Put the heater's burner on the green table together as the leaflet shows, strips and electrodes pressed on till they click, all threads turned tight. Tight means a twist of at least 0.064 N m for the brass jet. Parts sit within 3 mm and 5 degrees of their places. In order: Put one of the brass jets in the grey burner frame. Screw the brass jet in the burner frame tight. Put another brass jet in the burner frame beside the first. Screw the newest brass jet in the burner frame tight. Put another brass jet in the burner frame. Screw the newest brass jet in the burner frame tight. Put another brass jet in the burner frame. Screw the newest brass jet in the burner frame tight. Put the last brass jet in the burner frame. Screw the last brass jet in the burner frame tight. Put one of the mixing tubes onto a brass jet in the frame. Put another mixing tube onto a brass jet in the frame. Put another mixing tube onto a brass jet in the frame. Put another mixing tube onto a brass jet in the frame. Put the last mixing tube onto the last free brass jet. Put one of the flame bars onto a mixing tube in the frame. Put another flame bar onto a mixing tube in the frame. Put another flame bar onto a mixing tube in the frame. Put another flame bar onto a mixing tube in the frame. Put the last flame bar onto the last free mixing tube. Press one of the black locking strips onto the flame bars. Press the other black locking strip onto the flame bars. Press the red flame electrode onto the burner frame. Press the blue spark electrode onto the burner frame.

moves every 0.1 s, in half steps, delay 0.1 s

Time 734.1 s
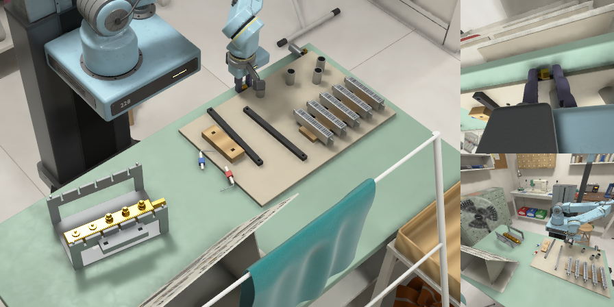C549 R516843597501600500578499562019e518778678

hold
hold
hold
hold
hold
R500486500
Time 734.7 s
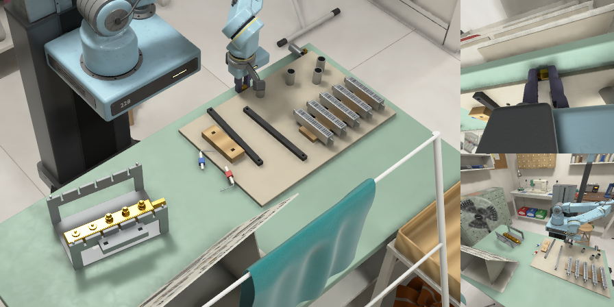C549 R516843597501600500578499562016e518778678

R500470498
R497448491
R492436476
R480452438
R470480402
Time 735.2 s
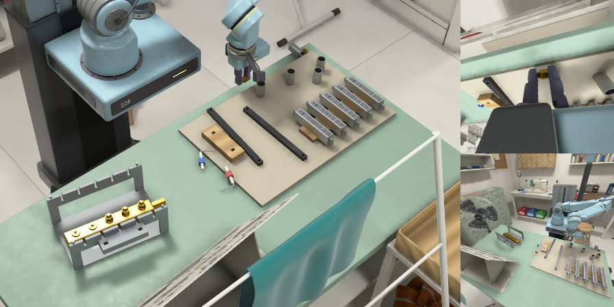C549 R515832595501600500578499562016e516769676

R465496385
R462498386
R463500384
R465500385e515500375
R464498386
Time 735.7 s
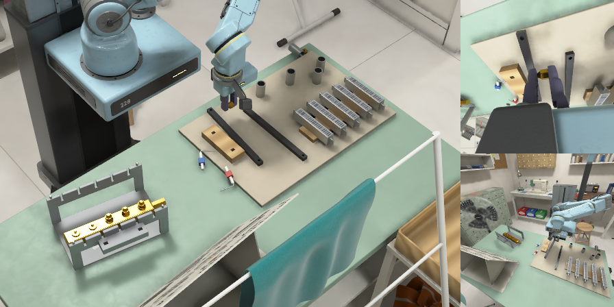C549 R506830566501600501578499562016e523763644

R463500384
R465500385
R464498386
R465502385
R466508391
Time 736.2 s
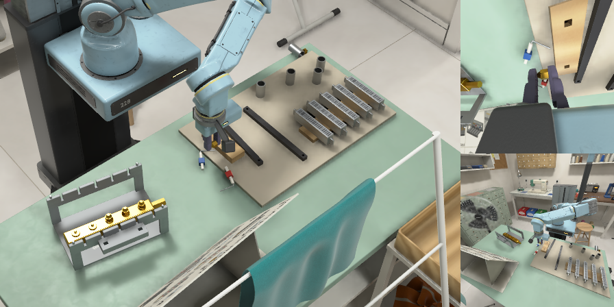C549 R495829534500600501578499562016e521763610

R474530414
R482552440
R493552470e504546466
R497536491
R502520500
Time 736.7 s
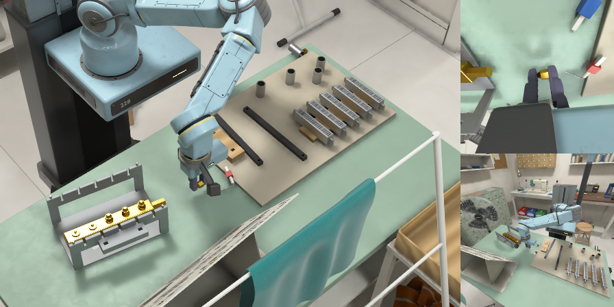C549 R489838514500600500578499562016e517772589

R502514500
R502510500
R500508502
R500506502
R500502500500500500510
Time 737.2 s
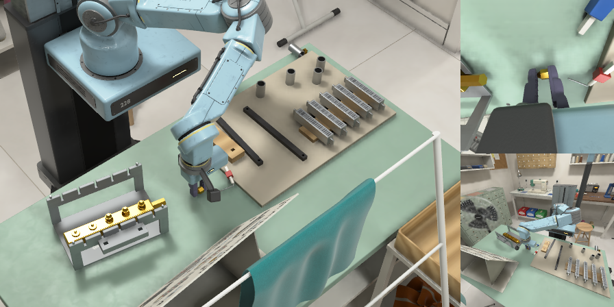C549 R489842514501600500578499562016e518775588

R500500500500500500508
hold
hold
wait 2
R498488498
R496474497500498500497
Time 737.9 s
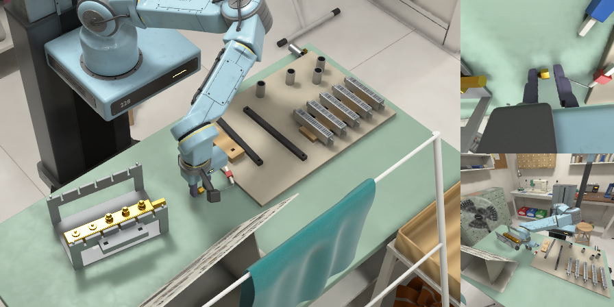C549 R489842514501600500578499562024e518775589

R498460498494482497500
R500456498491462490500
R501470496489440484500
R499490494486422477500
R501500494488414474500e442434470
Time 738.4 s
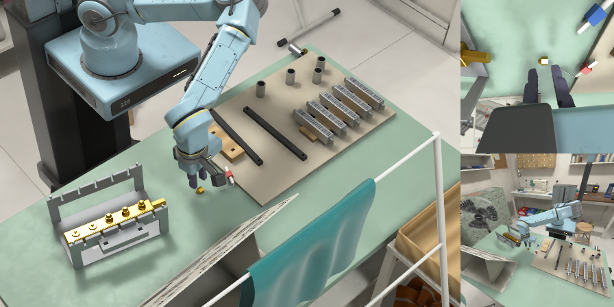C549 R489834513508600495558499581021e513763589

R501500494492412472500
R501500492497410469500
R501500494501410470500
R501500494505416472500e425488428
R501500494508428477500
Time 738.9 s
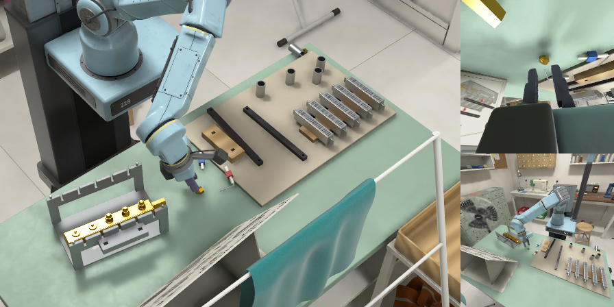C549 R489834511536593508478500598021e493748576

R501500496509446483500
R500500498506466489500
R502500500503484494500
hold
hold
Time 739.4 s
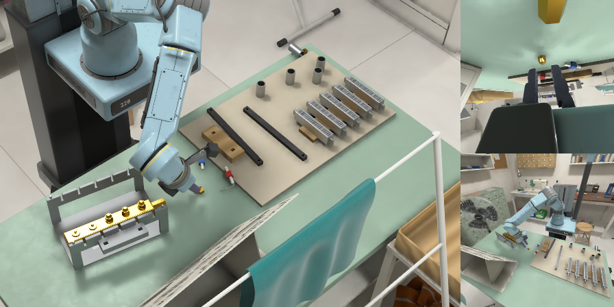C549 R489834510540587530439501579021e482749565

hold
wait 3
R504506503
R507516505
R511526508502498500500
R514532511
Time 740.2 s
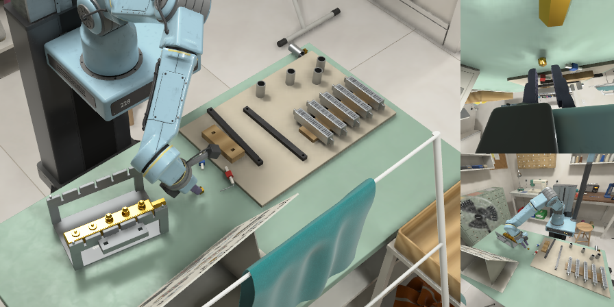C549 R490836511540587530439501579021e483750565

R512530510
R509520508
R503508505
R500502502
R500500502500500500479
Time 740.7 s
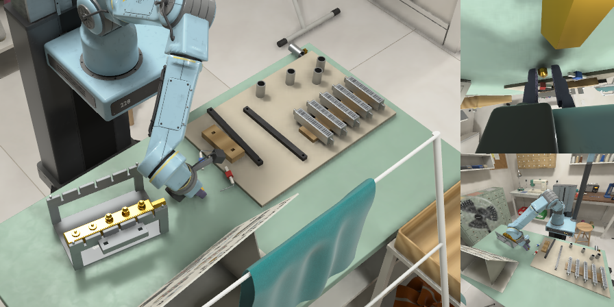C549 R492841513540586531438500579021e485753564

hold
R500500500
hold
hold
hold
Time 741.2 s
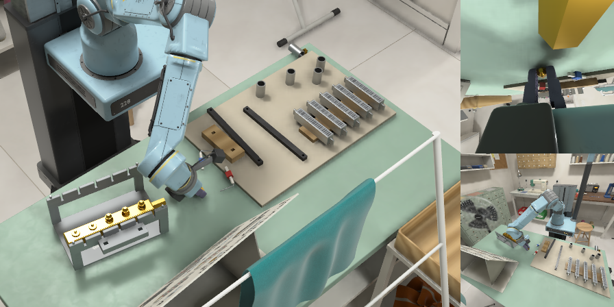C549 R492841513540586531438500579013e485753564

hold
hold
R499498496495500505500
R499496492490500512500
R500492488484498522500
R499488482477498531500e548502543
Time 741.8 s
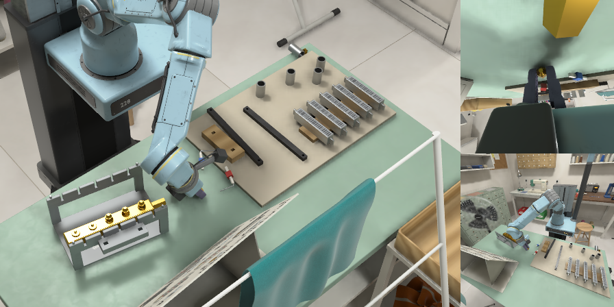C549 R492841512534590527438500578013e487752566

R498486475469498539500e562508555
R496484473462498544500e570516565
R497482469459498548500
R497480469459498550500
R497482469459498550500
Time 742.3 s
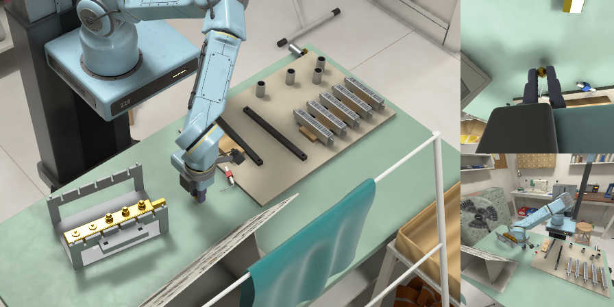C549 R491836505496600497436500577013e503756580

R497484469457498548500
R498496473463498540500
R497510479470498533500
R498520488482498521500
R499522496492500511500
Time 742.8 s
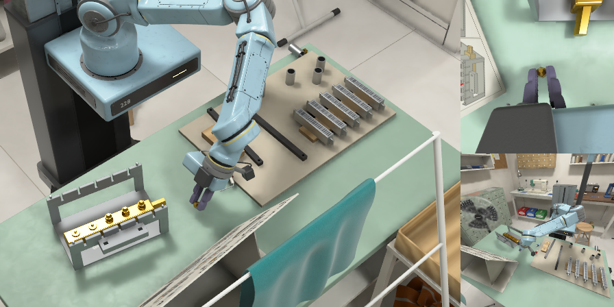C549 R491836498460585466435500576013e519772594

R498514498
R500506500
hold
hold
hold
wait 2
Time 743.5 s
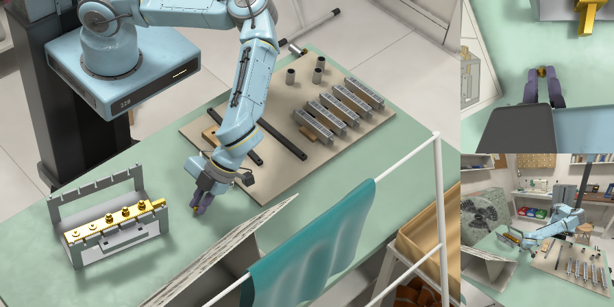C549 R490838498458584465435500576013e521777595

R500506500
R500512500
R500512500
R500510500
hold
R500504500500500500510
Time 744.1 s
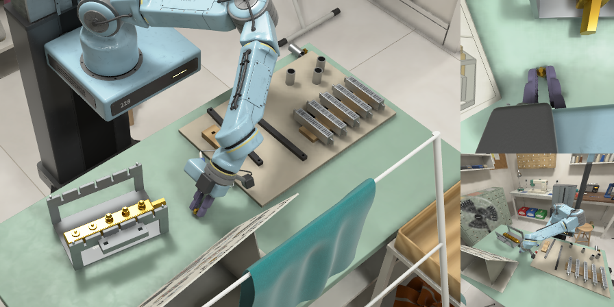C549 R490840497458584465435500576013e522778594

R500502500500500500508
R500500500
hold
hold
hold
R502500498503496496500
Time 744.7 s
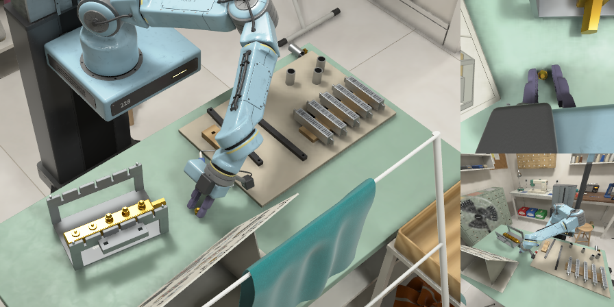C549 R490841497458584465435500576022e522778594

R505498497508490491500e488474490
R504498499517478485500
R504502503526466478500
R503504507535456473500
R505504507539452472500
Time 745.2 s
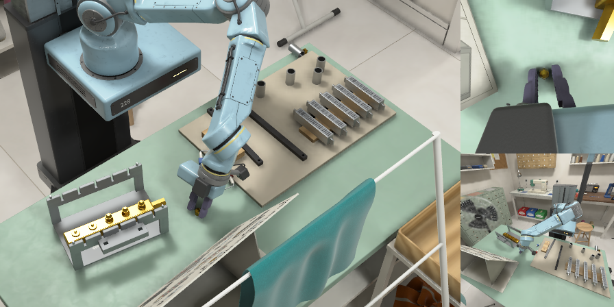C549 R491841498477593472421499561022e515767589

R505502505540454476500
R503500505536462482500
R503500505526474488500
R501500504517482493500
R500502502
